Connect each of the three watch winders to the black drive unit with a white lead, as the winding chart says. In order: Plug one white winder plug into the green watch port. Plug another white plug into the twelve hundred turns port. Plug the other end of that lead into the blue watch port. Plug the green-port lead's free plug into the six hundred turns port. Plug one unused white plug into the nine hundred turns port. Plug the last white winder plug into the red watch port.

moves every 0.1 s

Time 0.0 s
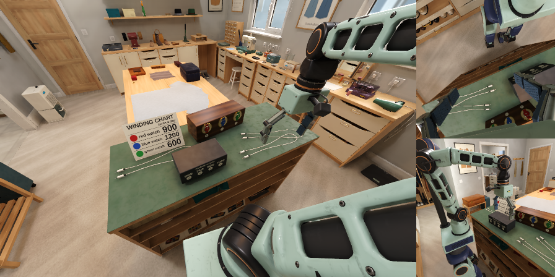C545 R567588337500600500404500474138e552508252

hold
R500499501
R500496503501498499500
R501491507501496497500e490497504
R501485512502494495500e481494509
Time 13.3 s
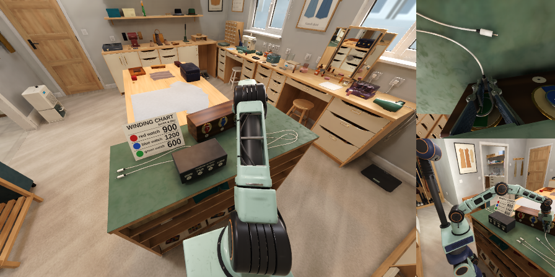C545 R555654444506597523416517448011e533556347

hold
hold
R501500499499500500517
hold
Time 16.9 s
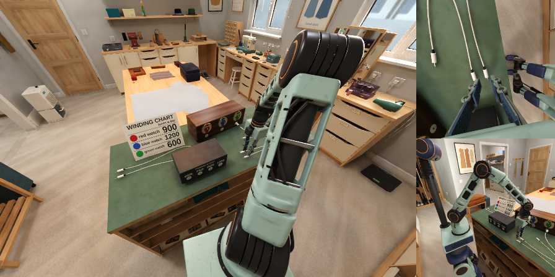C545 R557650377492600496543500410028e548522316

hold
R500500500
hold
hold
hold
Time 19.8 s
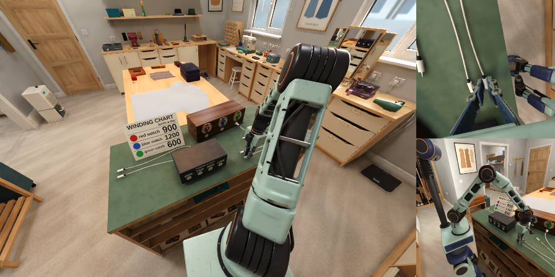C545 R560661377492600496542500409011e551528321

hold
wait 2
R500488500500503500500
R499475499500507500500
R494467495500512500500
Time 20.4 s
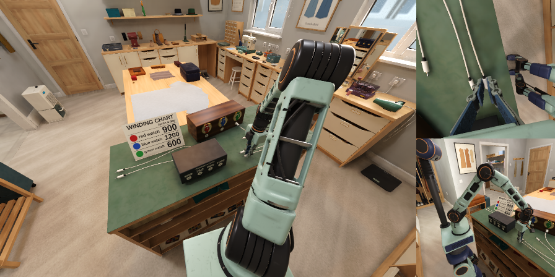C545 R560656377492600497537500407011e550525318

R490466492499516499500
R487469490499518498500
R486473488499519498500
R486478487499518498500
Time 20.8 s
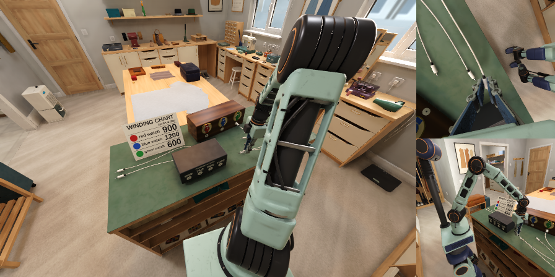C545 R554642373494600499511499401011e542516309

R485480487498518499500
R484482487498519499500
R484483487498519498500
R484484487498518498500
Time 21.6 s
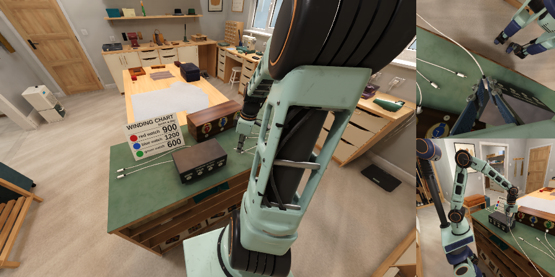C545 R541629362498600497459497409011e531508292

R483490486498519499500
R483493486498519499500
R483495487498519500500
R484500487499519501500
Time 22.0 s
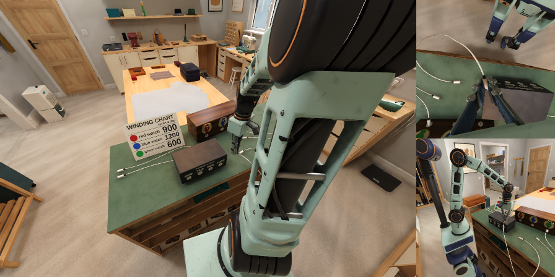C545 R533624355498600495432495427011e528506286

R484506486500519501500
R484515486501518500500
R485525488502516500500
R489534491504512501500
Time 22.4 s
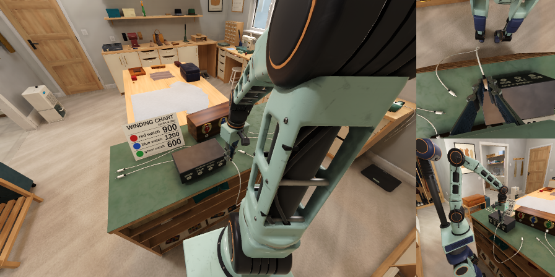C545 R526631349497600498415496448011e527505283

R494538494505508501500
R497538496505504501500
R499537498505501500500
R500531499504500500500
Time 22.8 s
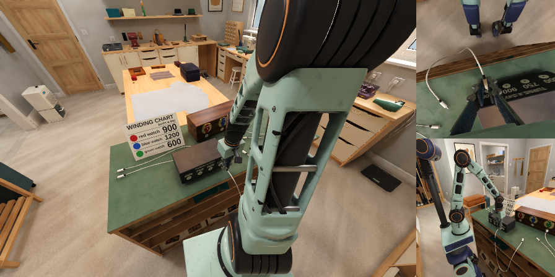C545 R524648347496600505411499455011e527508292

R500522500503500500500
R500511500
R500504500501500500500
hold
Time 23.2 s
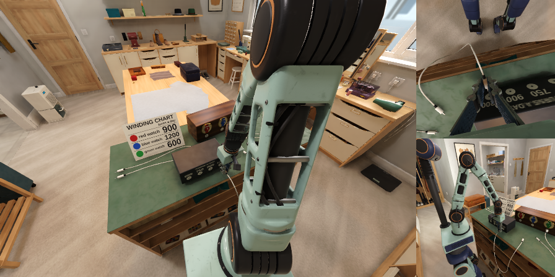C545 R524654347496600508411500455011e527509296

hold
hold
hold
hold
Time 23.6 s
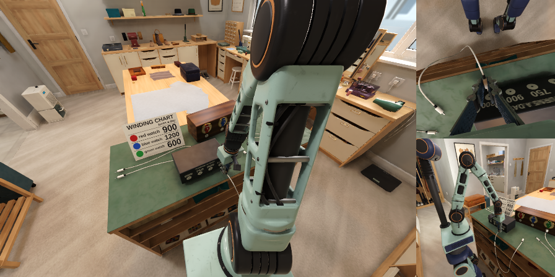C545 R524654347496600508411500455011e527509297

hold
hold
hold
hold
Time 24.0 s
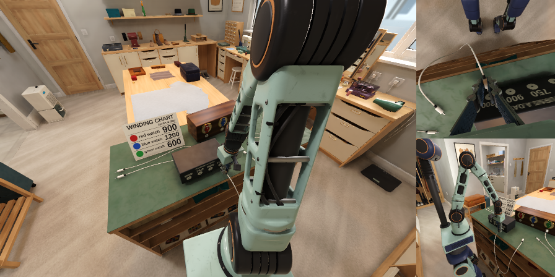C545 R524654347496600508411500455011e527509297

hold
hold
hold
hold
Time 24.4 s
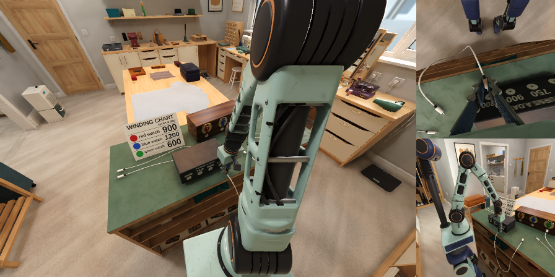C545 R524654347496600508411500455011e527509297

hold
hold
hold
hold
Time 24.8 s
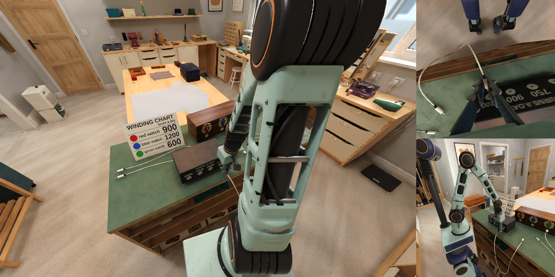C545 R524654347496600508411500455011e527509297

hold
hold
hold
hold
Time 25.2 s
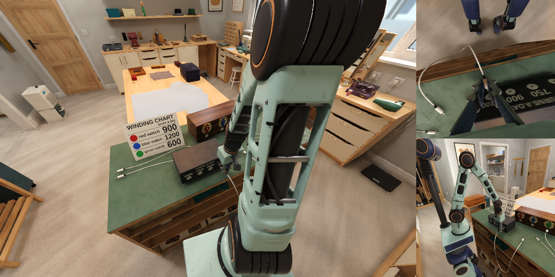C545 R524654347496600508411500455011e527509297

hold
R498500505
R496500509
R496500510500501500500
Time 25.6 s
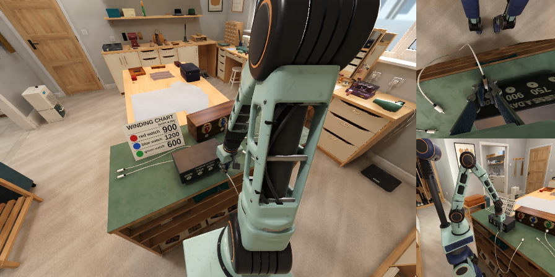C545 R523654349496600508411500455011e526510298

R496499508
R497499506
R497500505
R498500504501500501500
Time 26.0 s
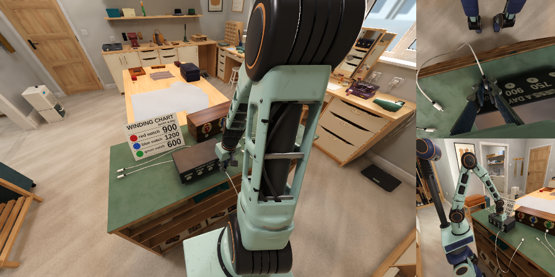C545 R522654352496600508410500456011e526510299

hold
hold
R497500506
R495499510
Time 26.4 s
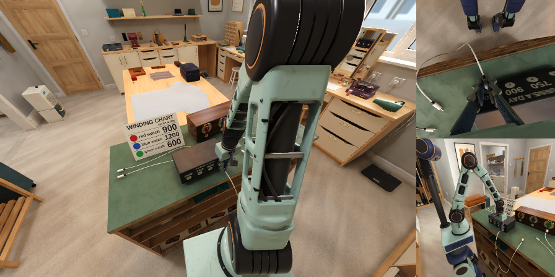C544 R522654353496600508410500456011e526511300

R493499512
R493500513
hold
hold
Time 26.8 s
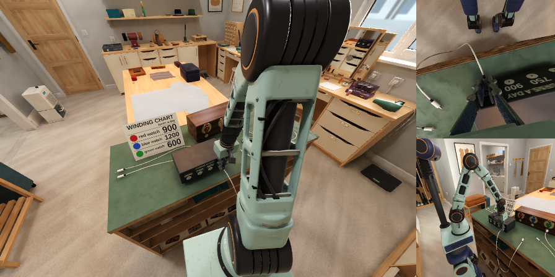C544 R520654355496600507410500456011e525511302

hold
hold
R497500505
R499500502
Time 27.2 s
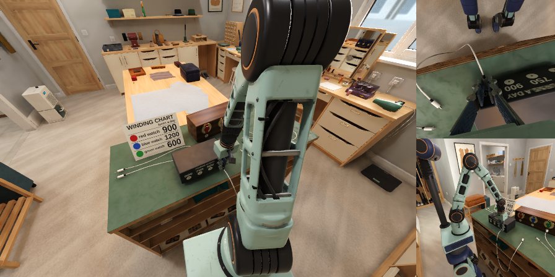C544 R520654355496600507410500456011e525511302

R500499500
R501499498
hold
hold
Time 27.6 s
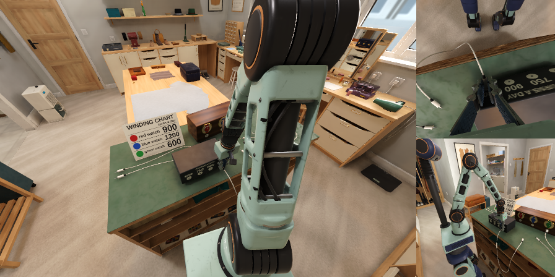C545 R521654354496600509410500456011e526511300

hold
R500500500
hold
hold
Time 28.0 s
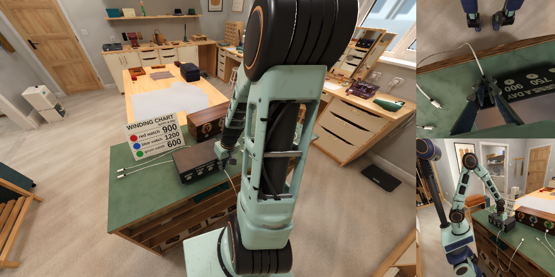C545 R521654354496600509410500456011e526511301

hold
R500500499500500500517
hold
hold
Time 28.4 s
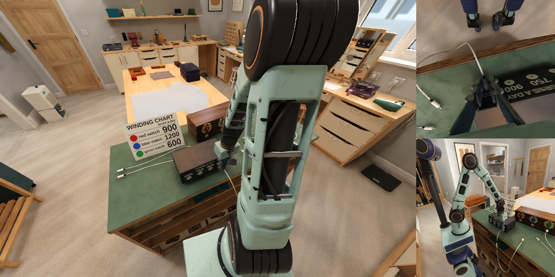C545 R521654354496600508410500456022e526511300

hold
hold
hold
R501495500
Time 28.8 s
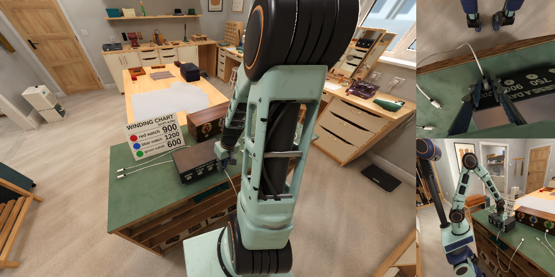C545 R521654354496600508410500456028e526511300

R502484498
R502471497499500500500
R501458498498500500500
R501451501497499499500
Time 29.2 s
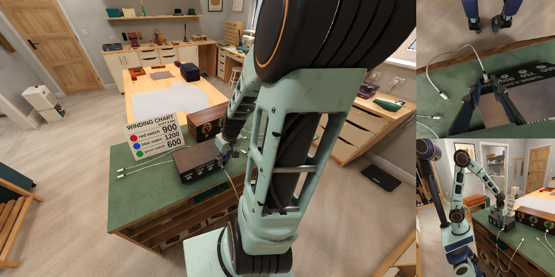C545 R522640353495600507410499455028e526507290

R502447503496499499500
R508453509496498500500
R521468521498496501500
R531487531500493501500
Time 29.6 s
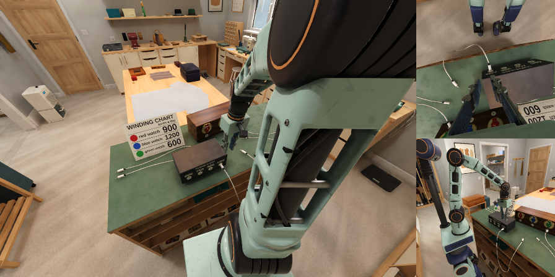C544 R528622360495600504413498451028e527505282

R535504536501492501500
R536515536503491501500
R536522535504491501500
R535525533504492501500
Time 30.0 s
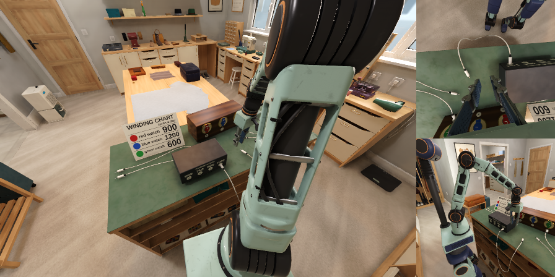C545 R543629375492600506420497440028e531510297

R531528531504493501500
R528531528504493501500
R523534523504493501500
R517534517504495501500
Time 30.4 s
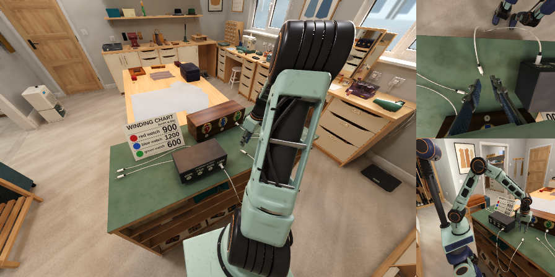C545 R555643386489599509427498432028e540518312

R509528508503497500500
R502519502501498500500
R499509500
hold
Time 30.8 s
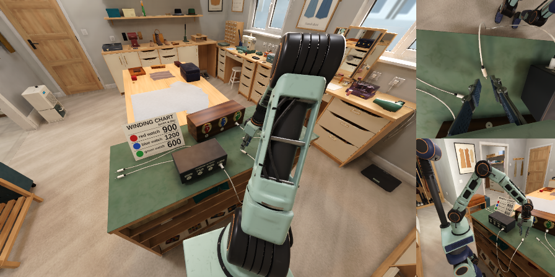C545 R556650387489599510429499430028e543523318

hold
R500500500
hold
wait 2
R501508498501499500500
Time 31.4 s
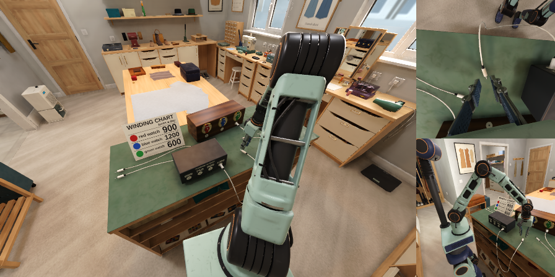C545 R556650387489599510429499430028e543523318

R503516497
R504520497
R503517498
R501514499
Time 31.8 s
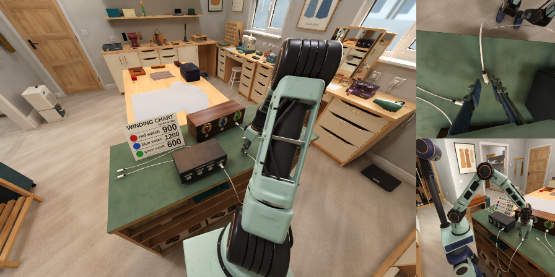C545 R557657386489599511429500429028e546525320

R500512499
R500509500
R500508500
hold
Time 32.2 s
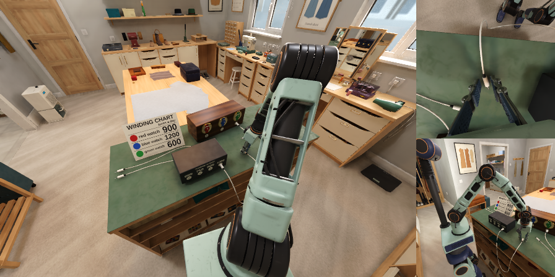C544 R557661386489599511429500429028e547527323

R500504500
hold
hold
R500502500500500500490
R500501500500500500490
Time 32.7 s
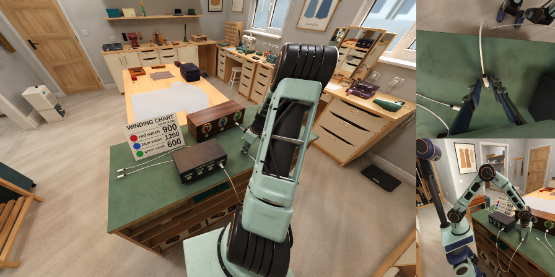C545 R557661386489599511429500429025e547527323

R500500500500500500490
R500500500500500500490
R500500500500500500482
hold
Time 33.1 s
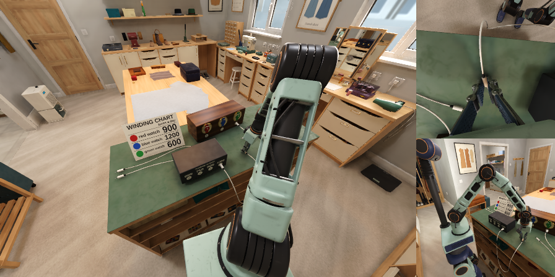C545 R557661386489599511429500429012e547527322

hold
hold
hold
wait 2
R500489500
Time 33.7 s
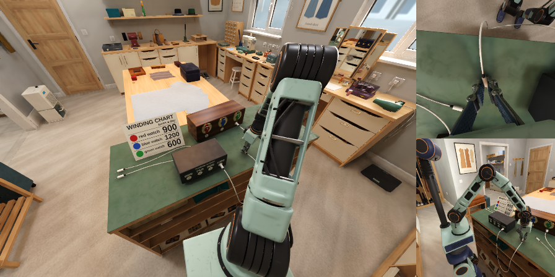C545 R557661386489599511429500429011e547527322

R499477501500501500500
R493467508500503500500
R487464518500504500500
R480470529500505500500
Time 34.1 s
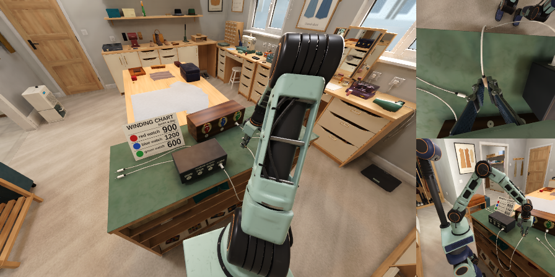C544 R555650389489599512427500432011e542522318

R474480535500506500500
R471488540500507500500
R470494541500507500500
R471501540500507500500
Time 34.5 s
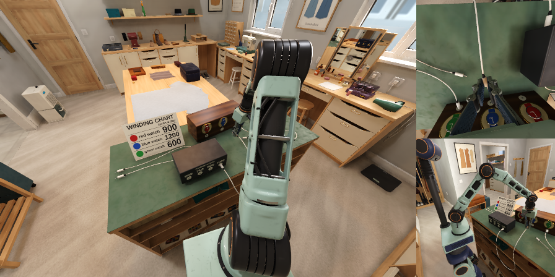C545 R543642406491599512420500440011e535527325

R473506538501506500500
R477514531501505500500
R483521524501504500500
R490523514501503500500
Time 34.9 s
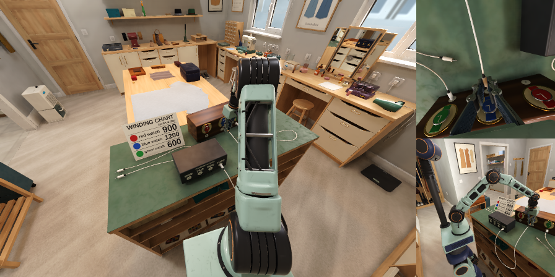C545 R533648420492599512416500446011e529537335

R497520505
R500511500
hold
hold
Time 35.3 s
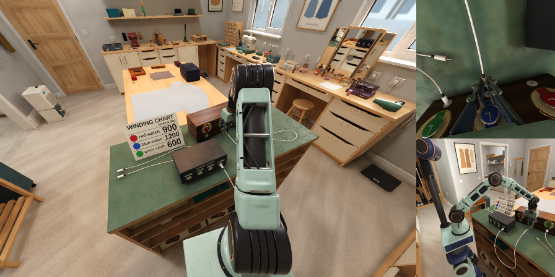C545 R532653422492599513415500447011e529540337

hold
hold
hold
hold
